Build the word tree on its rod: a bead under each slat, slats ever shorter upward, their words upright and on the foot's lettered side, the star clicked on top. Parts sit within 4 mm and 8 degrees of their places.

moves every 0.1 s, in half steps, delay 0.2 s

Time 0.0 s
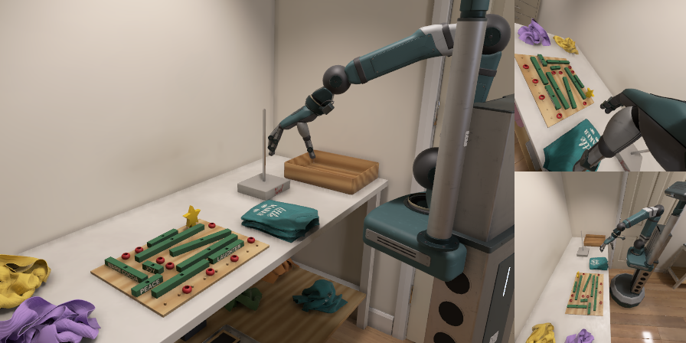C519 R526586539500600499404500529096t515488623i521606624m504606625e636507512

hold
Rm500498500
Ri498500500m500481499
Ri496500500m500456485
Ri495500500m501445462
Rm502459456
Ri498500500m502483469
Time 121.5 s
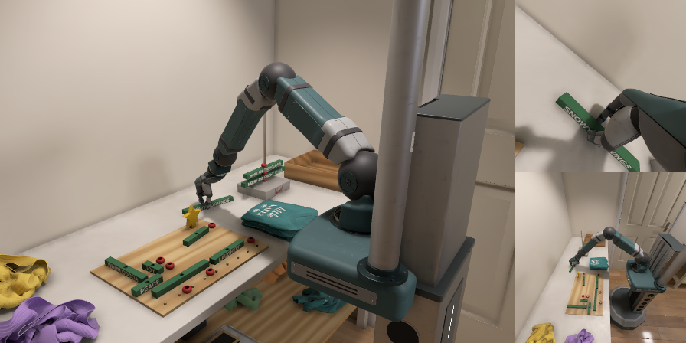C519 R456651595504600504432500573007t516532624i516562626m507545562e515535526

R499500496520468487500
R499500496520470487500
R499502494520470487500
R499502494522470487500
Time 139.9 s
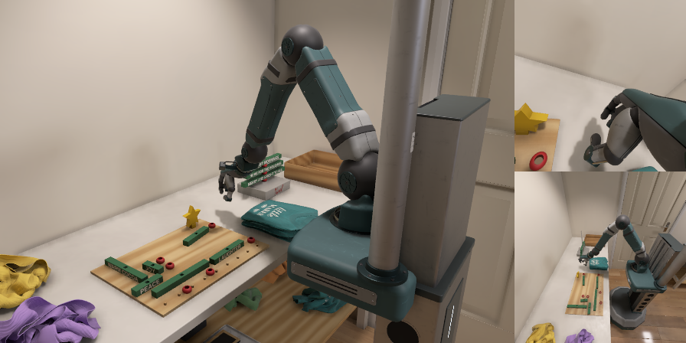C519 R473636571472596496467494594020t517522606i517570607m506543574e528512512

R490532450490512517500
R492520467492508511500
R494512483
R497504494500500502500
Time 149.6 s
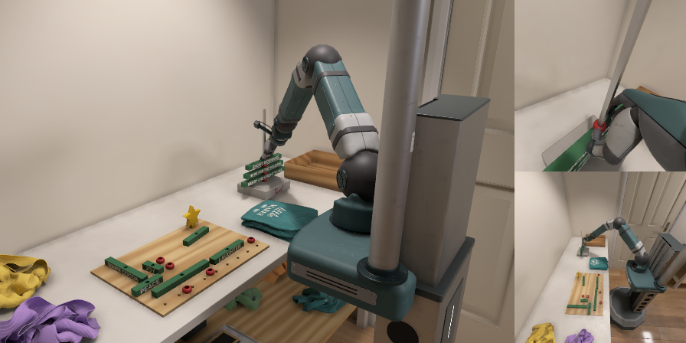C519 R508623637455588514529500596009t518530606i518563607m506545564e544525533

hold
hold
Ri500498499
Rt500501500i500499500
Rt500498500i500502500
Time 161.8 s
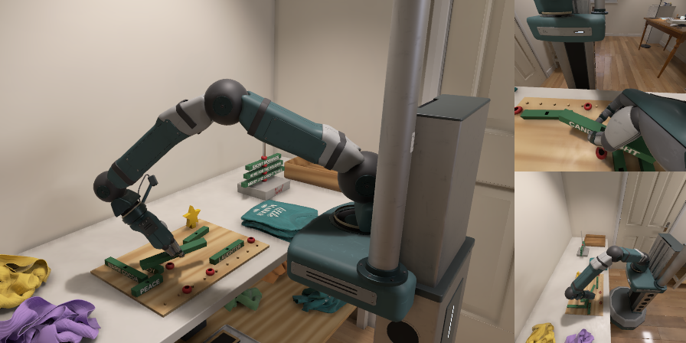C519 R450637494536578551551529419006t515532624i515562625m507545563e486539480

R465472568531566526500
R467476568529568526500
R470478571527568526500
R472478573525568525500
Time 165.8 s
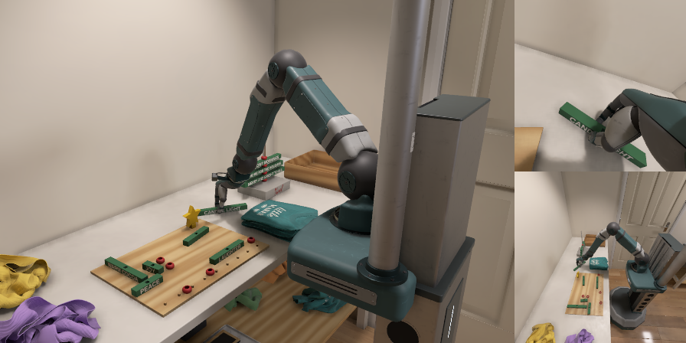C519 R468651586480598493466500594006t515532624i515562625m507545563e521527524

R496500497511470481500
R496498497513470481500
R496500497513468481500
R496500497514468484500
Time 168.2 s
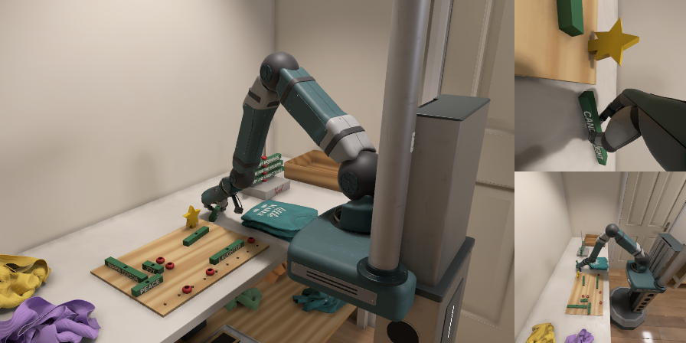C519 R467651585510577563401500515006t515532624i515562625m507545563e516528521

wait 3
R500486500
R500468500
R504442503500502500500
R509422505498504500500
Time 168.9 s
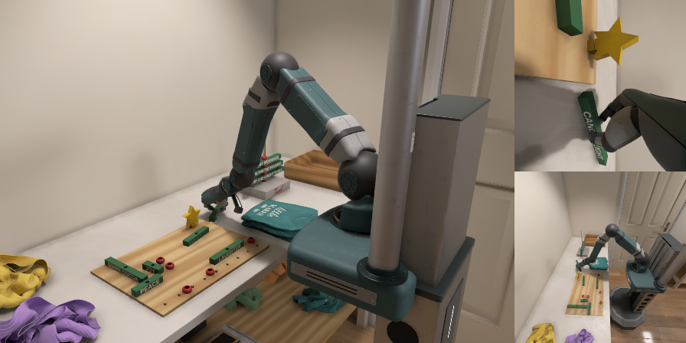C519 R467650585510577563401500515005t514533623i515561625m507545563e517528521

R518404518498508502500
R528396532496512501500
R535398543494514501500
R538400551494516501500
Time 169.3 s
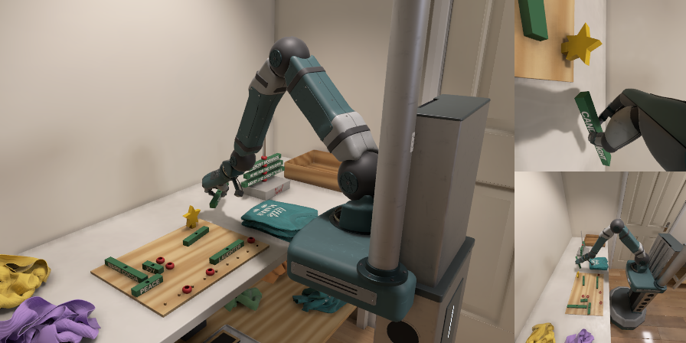C519 R469635587511578562402500518006t514532624i515562625m507545563e523518515

R535402557496516501500
R532402561496514499500
R530402564498512500500
R528402564498512500500
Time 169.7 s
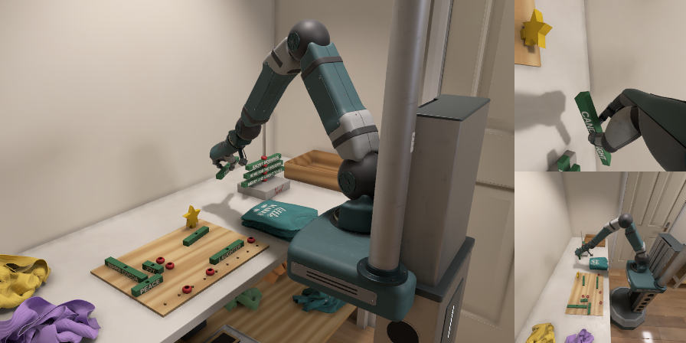C519 R477611598517580557404499529006t514532624i515562625m507545563e535507508

R526402564500510500500
R526402564500510500500
R530404564498512500500
R538408566498512500500t502509498
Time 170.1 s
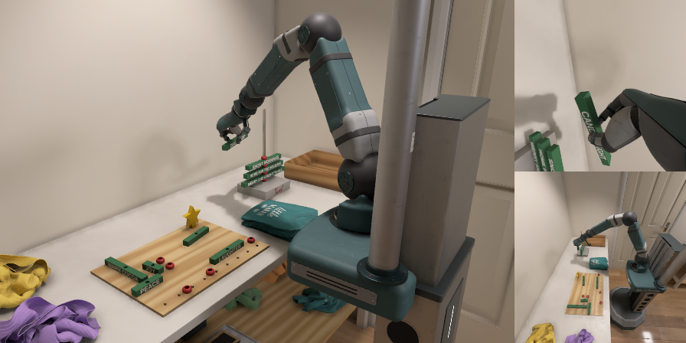C519 R482593609521581555407500536006t514532624i515562625m507545563e539506507

R550416567498516502500
R562428567496520503500
R570448562495522505500
R572468552495522505500
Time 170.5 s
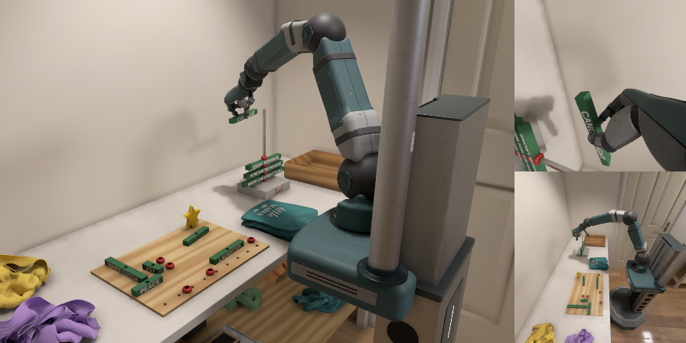C519 R491572624526583550411500546007t515532624i515562625m507545563e542507510

R558488534495518505500
R542498520496512503500
R523502509498506502500
hold
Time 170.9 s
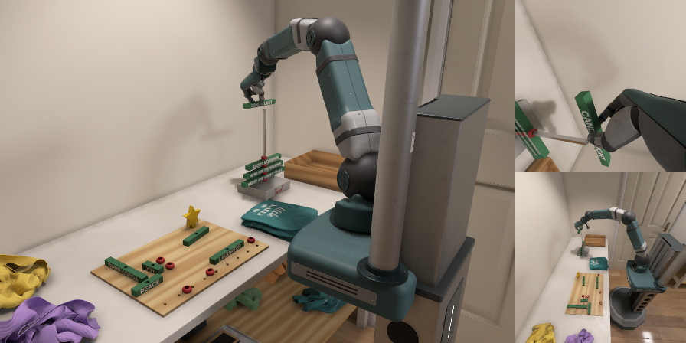C519 R503567632529585543418499557007t515532624i515562625m507545563e544508514

hold
hold
hold
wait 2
R500504500498500500500
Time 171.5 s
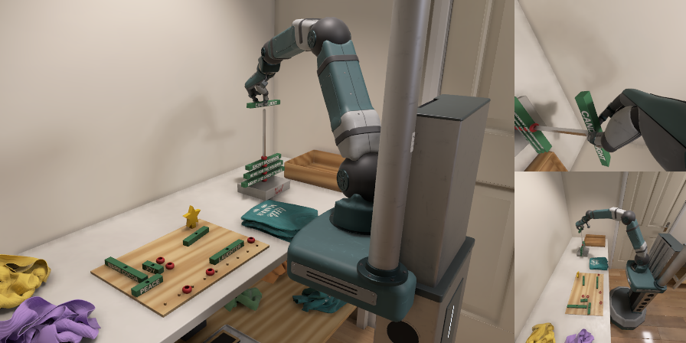C519 R505567633530586542420499559007t515532624i515562625m507545563e545508514

R502510500498500498500
R502512502498500498500
R500512500
R498510500
R498512500500500500500
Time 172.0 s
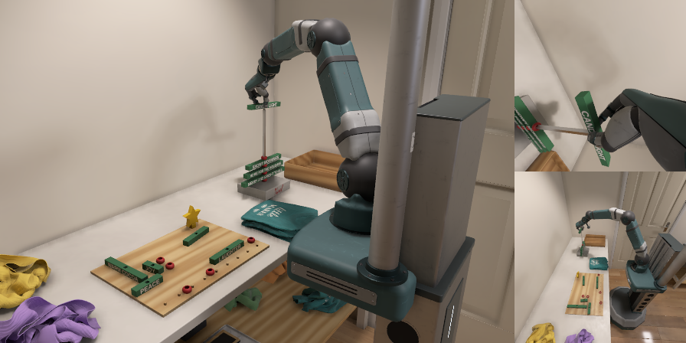C519 R506569633530586541420500559007t515532624i515562625m507545563e545509515

R500512500
R500512500
R500512498
R500516498
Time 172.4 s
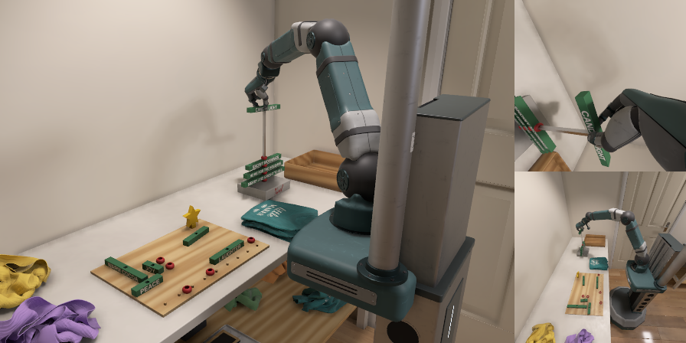C519 R506572633530586540419500559007t515532624i515562625m507545563e544509515

R500516500
R500514500
R500510500
hold
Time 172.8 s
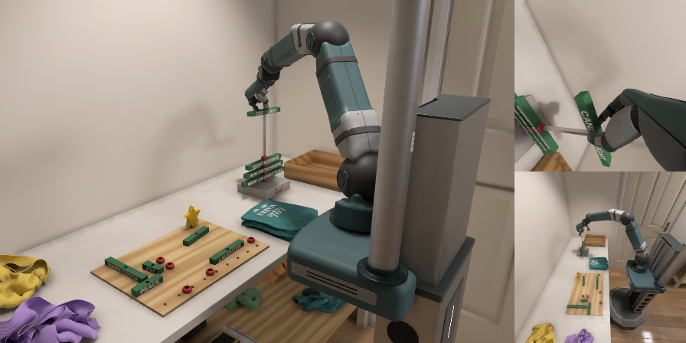C519 R506575633530586540419500559007t515532624i515562625m507545563e544509516

hold
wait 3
R500510500
R500526500
R500548500
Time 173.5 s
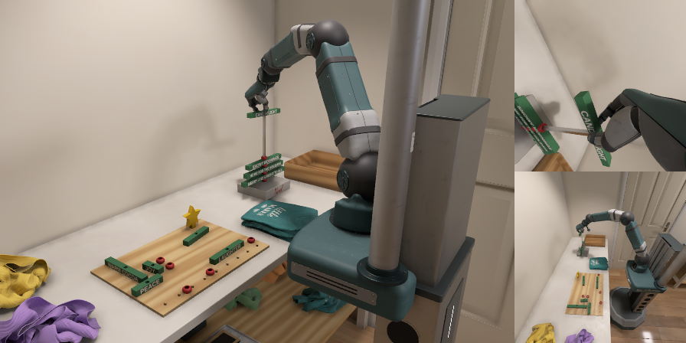C519 R506576633530586541419500559007t515532624i515562625m507545563e544510516

R500564500
R500582500
R500592500
R500596500
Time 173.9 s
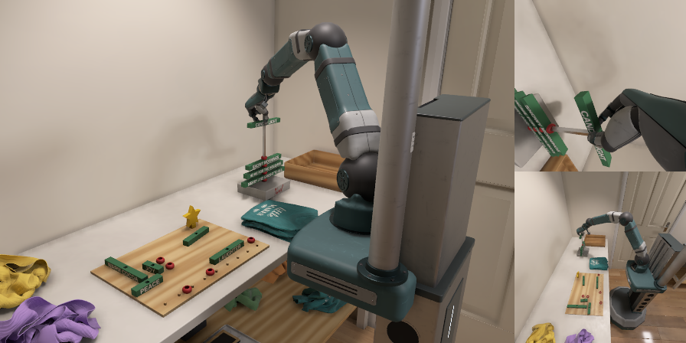C519 R506589633530586540420500559007t515532624i515562625m507545563e543512519

R500588500
R498574500
R498562500
R500546500
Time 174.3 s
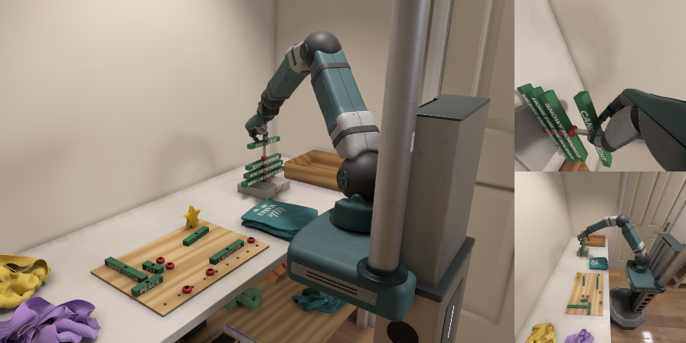C519 R506606633530586540420500559007t515532624i515562625m507545563e542516524

R500532500
R500516498
hold
hold
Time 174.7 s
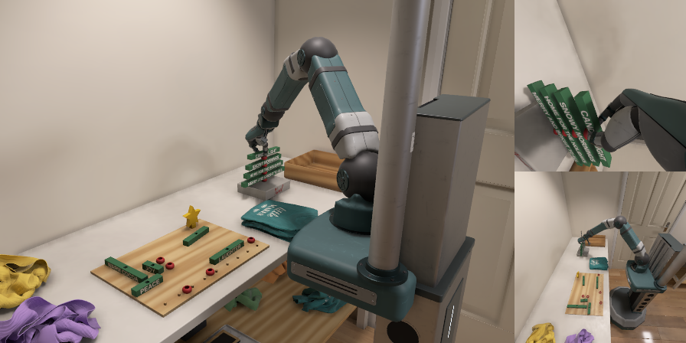C519 R506615633530586540420500559007t515532624i515562625m507545563e540520527

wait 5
Rt500508498i501493498
Rt500498501i500506502m500500501
Rt499480503i499521503m500501504
Rt498464500i498535500m500497506
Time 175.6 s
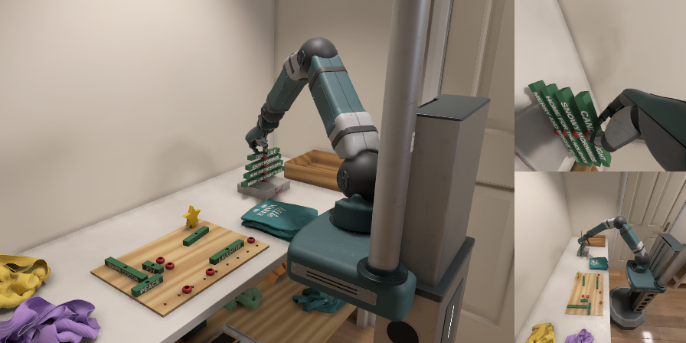C519 R506615633530586540419500559008t515531624i515563625m507545563e540520527

Rt501465498i500530498m500500506
Ri501521496m500500506
Rt501488498i501512497m500501506
Rt500493499
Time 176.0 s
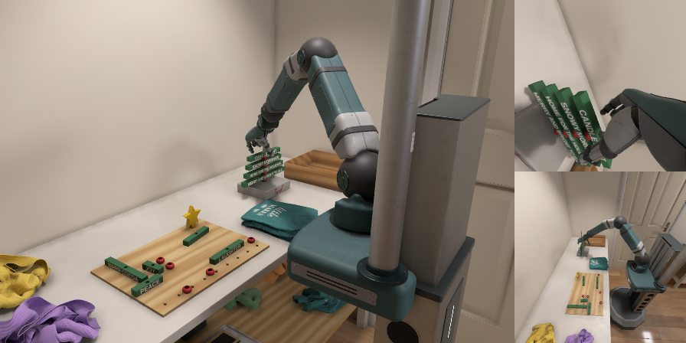C519 R506615633530586540419500559062t515495624i515599625m507544570e540520527

hold
hold
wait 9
R490500487498498500500t500508501i500492502
R477498473498496502500t500516500i500482498
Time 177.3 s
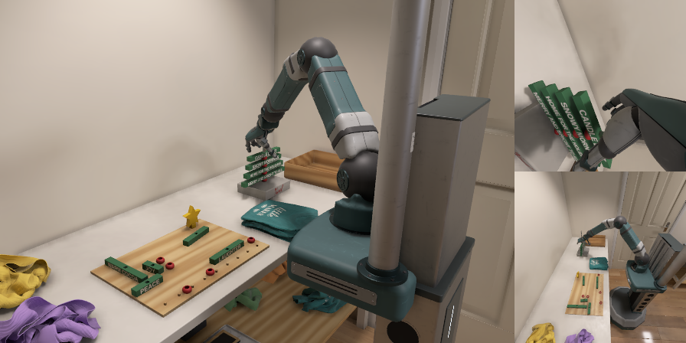C519 R506615633530586540419500559072t515488623i515606623m507544575e540520527

R458496450496494501500t500515499
R444498432494492503500t500511494i500487490
R438498419493492505500t500511487i501488485
R435498413493492505500t500511485i501489487
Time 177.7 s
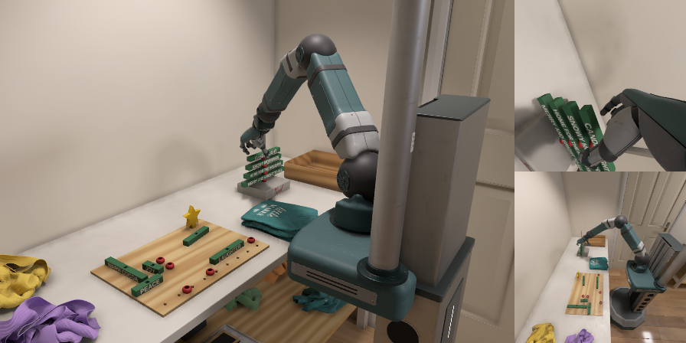C519 R498614624527588539417501556045t515505622i515586620m507544575e538516523

R435496409491492505500t501512488i502490493
R438496407491492507500t500504496i500502500
R442498406491492507500t500503498i500499499m500499498
R444500402491494507500i500498499m499500500
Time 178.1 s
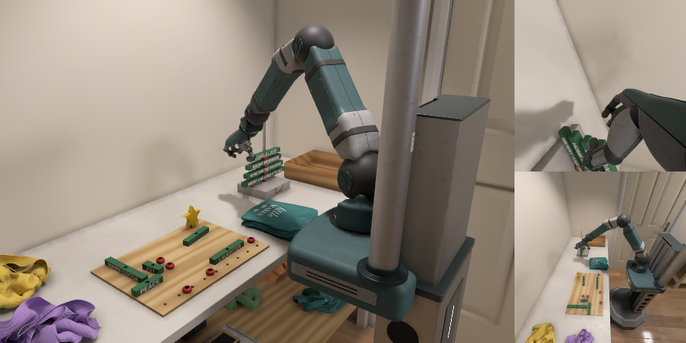C519 R486614608522590537414500552026t516518608i517573608m507544575e536512516

R449502400491494509500t501503498i501494498m500500499
R453506397491494509500t501504499i501494499m500500497
R457512397491494509500t501505499i501494499
R459518396491494507500t500499500i500500501m500500501
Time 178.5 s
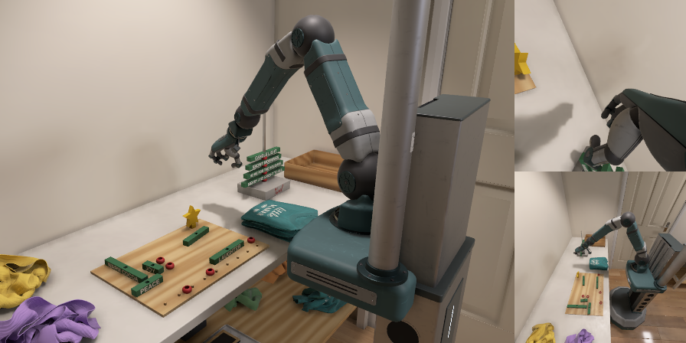C519 R474614585515594532412498547021t517521606i517570607m506544573e534506505

R459524396491492507500t500501500i500499500m500500502
R461528398491492507500t500500501i499503501m500500503
R461532398491490505500
R459534400490490503500
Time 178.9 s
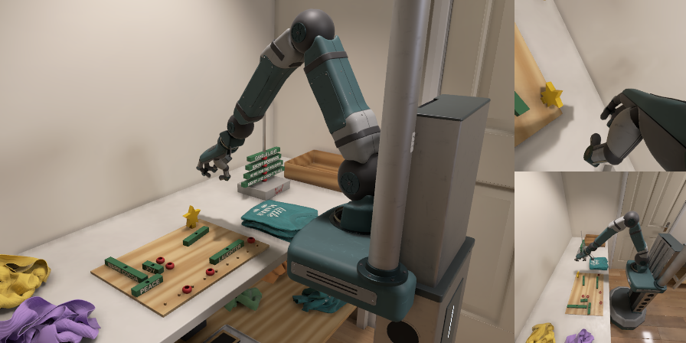C519 R466619564508596527410496543018t517523606i517568607m506544573e532504498

R457536399490488503500i500501500
R457538401492488503500
R456540403492486503500
R454540403492486503500
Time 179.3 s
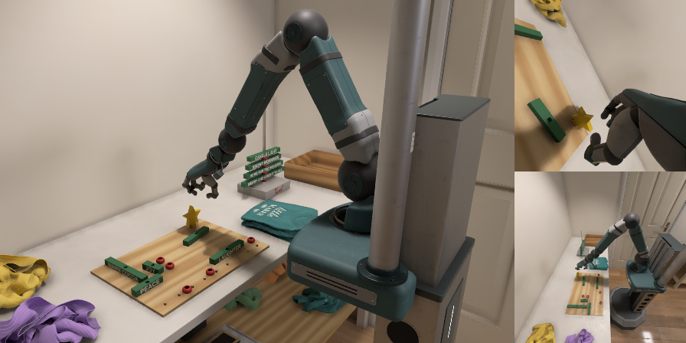C519 R459625546505597522407496536019t517523607i517571608m506544574e529504495

R452542403492486501500
R452542403492484501500
R450542405492484499500
R450540407492486499500
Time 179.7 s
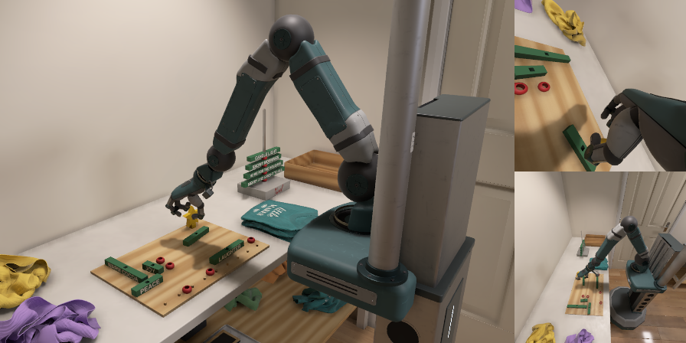C519 R449635525502599517403497525019t517523607i517571608m506544574e518508491

R453538413492486499500
R460534424494488499500
R469526443496492499500
R479516461496494499500
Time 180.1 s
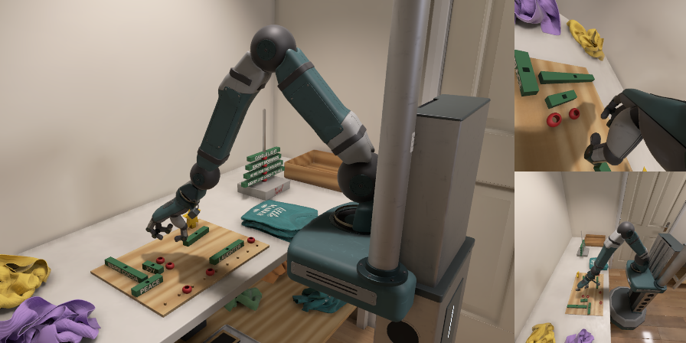C519 R439643508502599512401500516019t517523607i517571608m506544574e509514487

R489508478
hold
hold
hold
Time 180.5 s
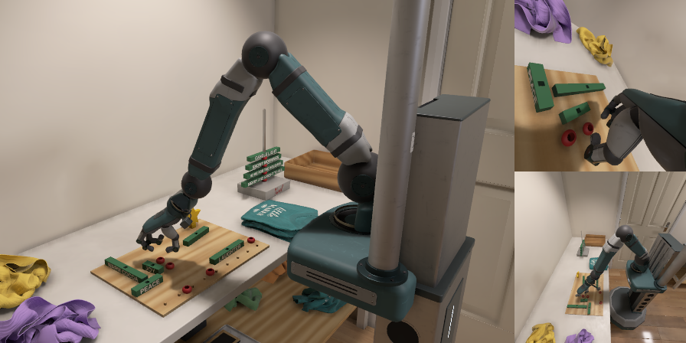C519 R437646503502599511401500513019t517523607i517571608m506544574e506515485

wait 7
R500512500
R500522500
R500526500
R500524500
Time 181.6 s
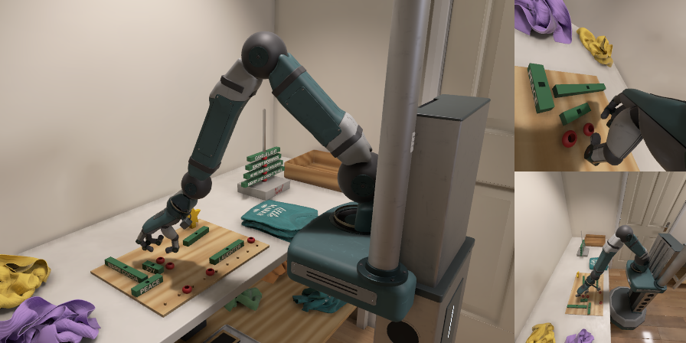C519 R437647502502599511401500513019t517523607i517571608m506544574e505517485

R500520500
R500518500
R500514500
R500510502
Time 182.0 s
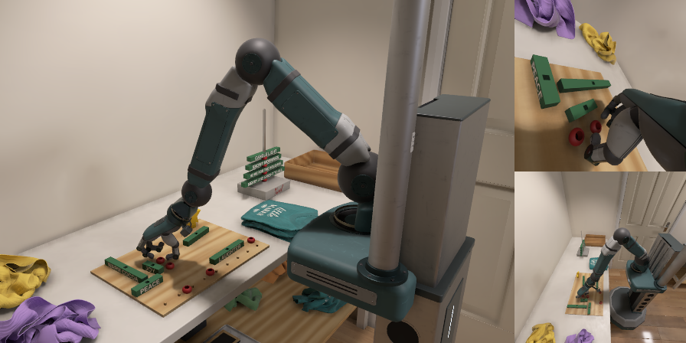C519 R436651502502599511401500513019t517523607i517571608m506544574e502519486

hold
hold
Rt501505500i501495501
hold
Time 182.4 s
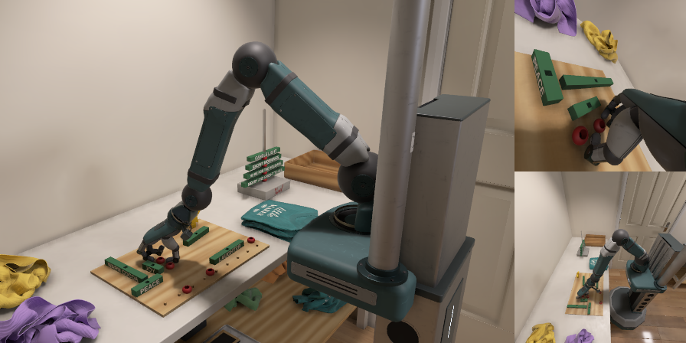C519 R436653503502599511401500513019t517523607i517571607m506544574e501521487

Ri500495500
Ri500495500
Rt500501500i500495500
Rt500502500i501495500
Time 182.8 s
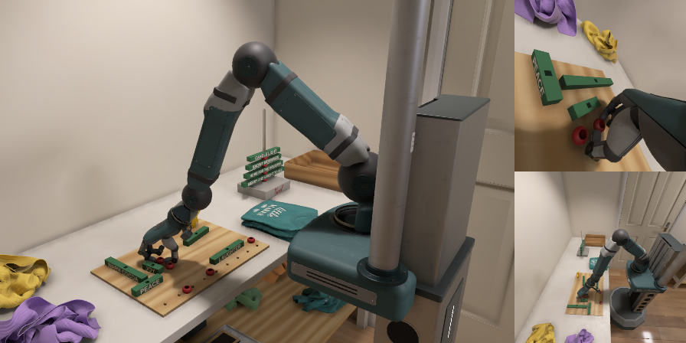C519 R436653503501599511401500513011t518528607i517565608m506544574e501521487

Rt499499499i500499499m500500499
Rt500502498i501498498m500500497
Ri500498498
Rt500504499i500497499m500500497
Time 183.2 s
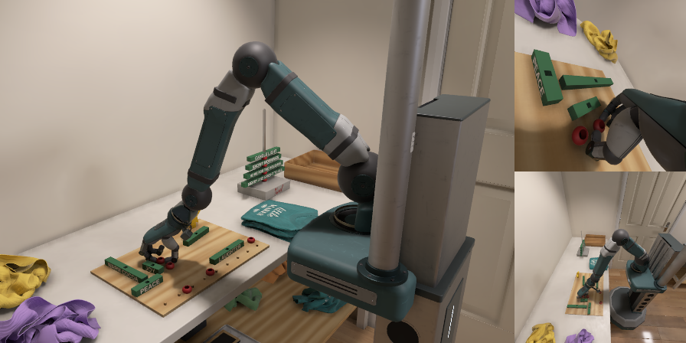C519 R436653503502599511401500513011t517527607i518563608m506544574e501521487

Rm500500497
Rm500500497
Rt500502499m500500497
R500498500m500500497
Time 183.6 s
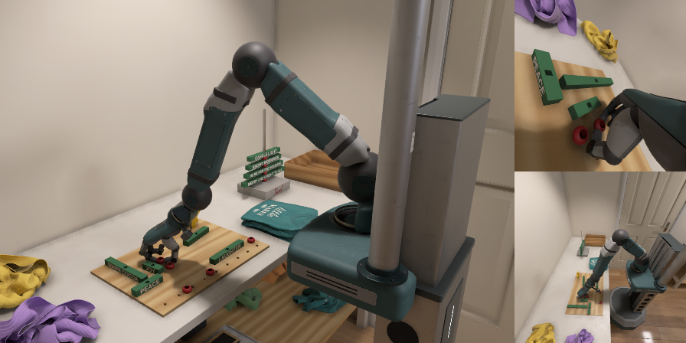C519 R436654503502599511401500513009t518529606i518563607m507544570e501521487

R500486500
R502474500i501496499m500500497
R504466503
R505466511500502500500
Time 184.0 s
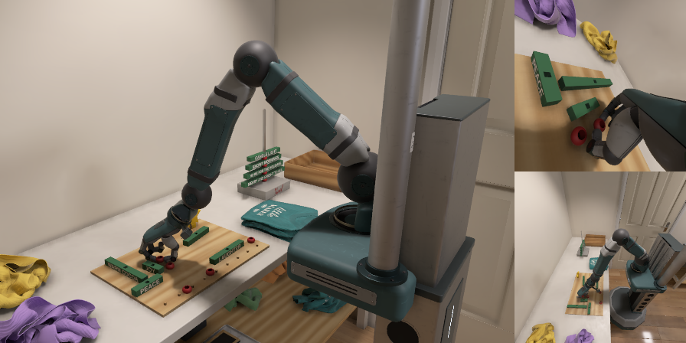C519 R436652502502599511401500513009t518530606i518563608m507544566e502520486

R510466528500506500500
R520466547502510500500
R530460566502514500500
R536452579502518500500
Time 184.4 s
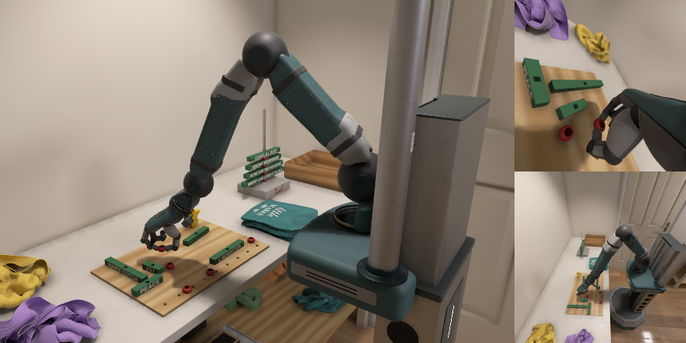C519 R438645506502599511401500516009t518530606i518563608m507544565e507515486

R541446588504518503500
R542442590504520503500
R544442591504520503500
R545440589504520501500
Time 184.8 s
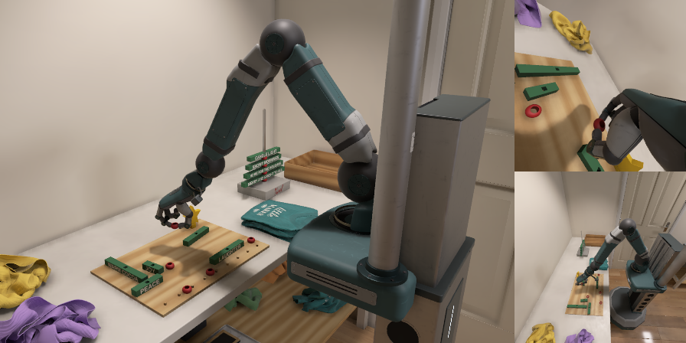C519 R446634522502599513404498528009t518530606i518563608m507544565e516509490

R547438589504520503500
R547438587504520503500
R549438587504520503500
R549436587504520503500
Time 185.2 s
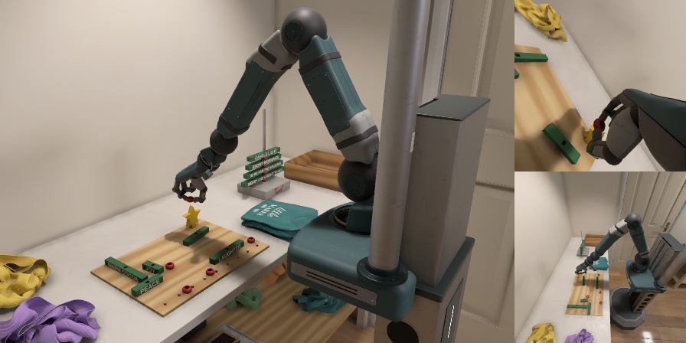C519 R456620542501599514410495543009t518530606i518563608m507544565e530503491

R549436585504520503500
R551438585504520503500
R553440586502520502500
R553442586502522502500
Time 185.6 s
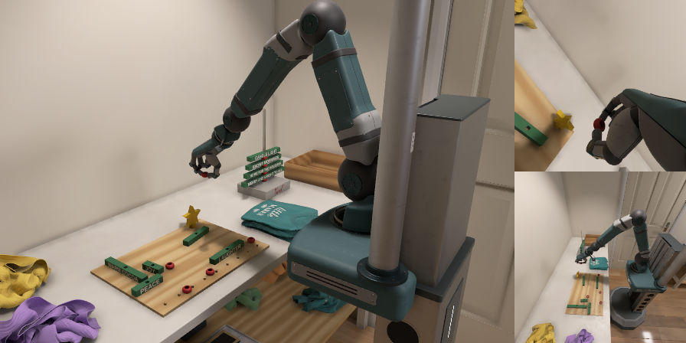C519 R464608557501599516416492554009t518530606i518563608m507544565e537500491

R553442588502520500500
R555444590502520500500
R555446590500520500500
R555450590500520500500t501501500i501495498m500501500
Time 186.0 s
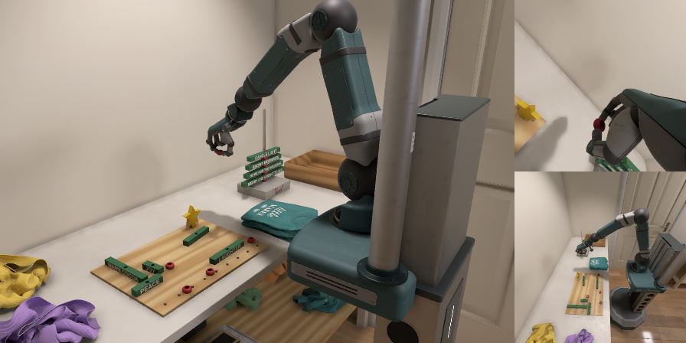C519 R474596574503599517425491566009t518530606i518563608m507544565e543498491

R556454592500520500500
R556456594498520500500
R556460594498520500500
R556462596498520500500
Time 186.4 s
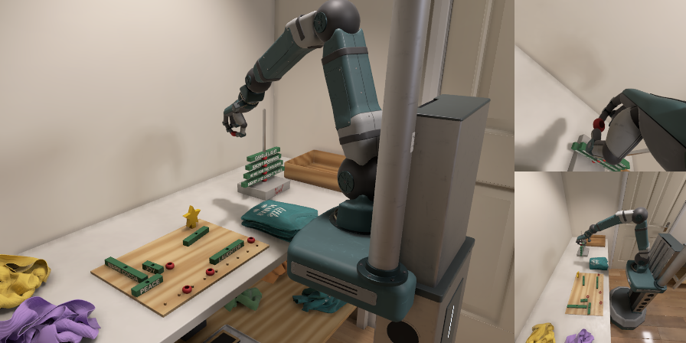C519 R487585595505599515437492578009t519529607i518563608m507545564e545500496

R556464596496518499500
R556466598496516497500
R556470598496516497500
R556474598496516497500
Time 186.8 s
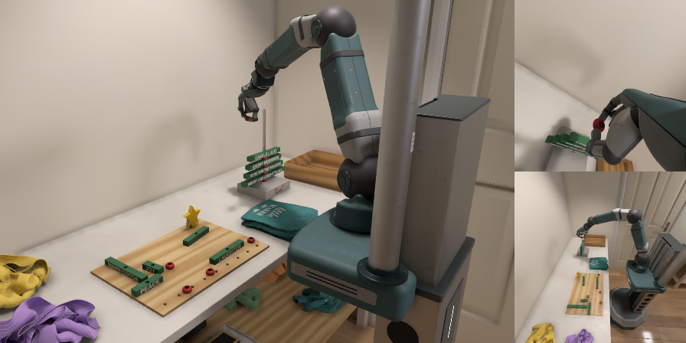C519 R498577614507599511448495585010t519529607i518563608m507545564e545504507

R550478591496514499500
R544482580496512499500
R532490561496508499500
R523496539498504498500
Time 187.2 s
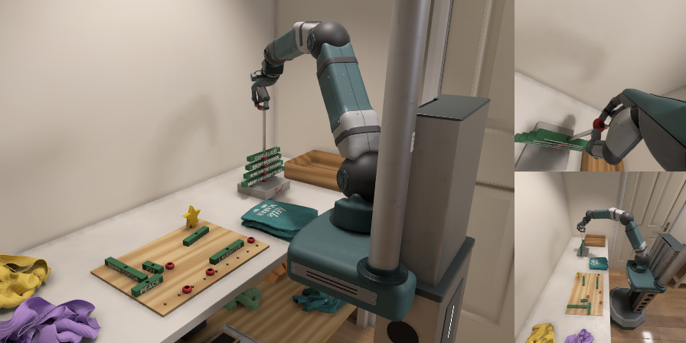C519 R507573631509599506456498590010t519529607i518563608m507545564e545510517

R512498520500502500500
hold
hold
hold
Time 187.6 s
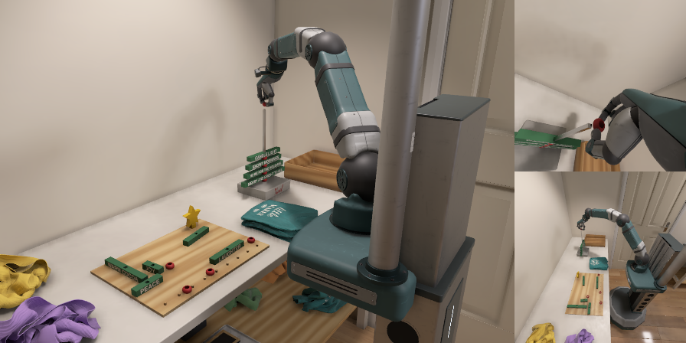C519 R511572638510599504459500591010t519529607i518563608m507545564e545517525

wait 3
R494502497
R490504497500498500500
R492506497
R496508499
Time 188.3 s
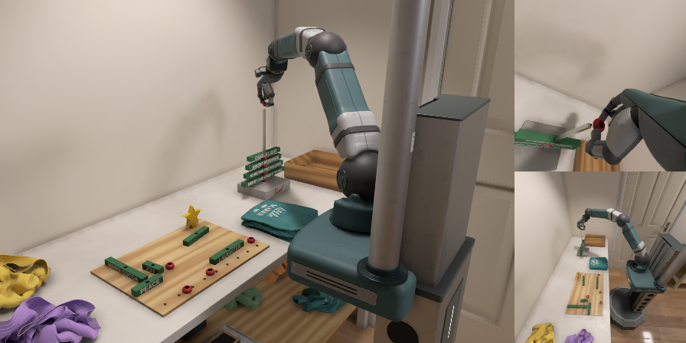C519 R510572638509599505459500591010t519529607i518563608m507545564e545516525

R498512500
R500516500
R500518500
R500516500
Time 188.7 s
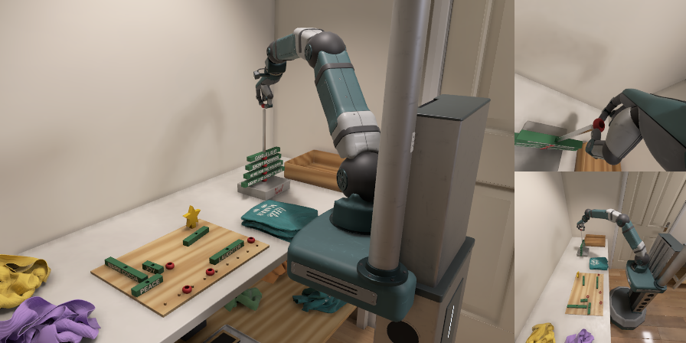C519 R509574637510599505459500591010t519529607i518563608m507545564e545517525

R500514500
R500512498500502502500
R500510500497510508500
R502506500494520513500
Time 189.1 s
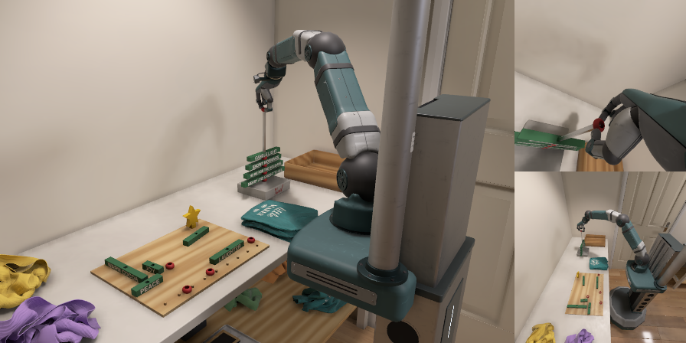C519 R509578637510599505459500591010t519529607i518563608m507545564e545517525

R502504500494526517500
R502504498493530521500
R502506498495530522500
R502510500497530522500
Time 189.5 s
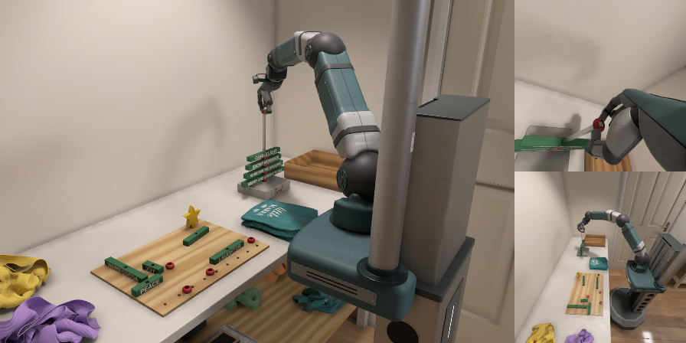C519 R509579637502600501470500595010t519529607i518563608m507545564e545517526

R502514500497530522500
R502516498497530524500
R502520498499530524500
R502522498501530524500
